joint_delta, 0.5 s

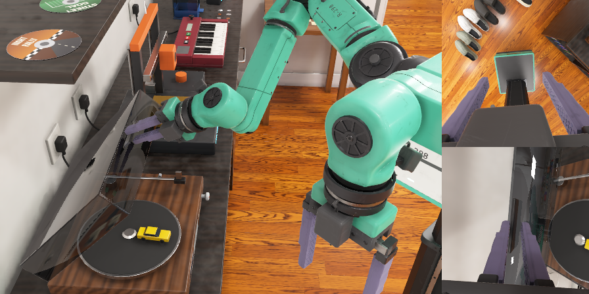R joints 49 121 -92 133 7 -63 24, 330 -577 325, 39 -77 -51, -38 37 -85, 16. L joints 116 18 -89 104 116 -93 87, 389 -32 429, 0 0 -100, 0 -100 0, 80. Torso joints 843. Camera 738 153 907, -53 -60 -60, -75 66 0

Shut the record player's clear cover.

R426421280510197381773499 L500500500500500500500500
